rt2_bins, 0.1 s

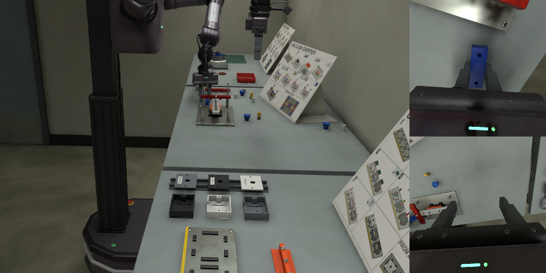R 494 -350 1155, 0 0 -100, -10 -100 0, 79. L 315 101 866, 0 0 -100, -98 -18 0, 25. Base. Camera 341 -1742 1390, -1 93 -36, 100 2 2

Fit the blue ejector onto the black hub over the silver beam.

0 128 128 128 128 128 128 72 128 128 137 128 128 128 255 128 128 128
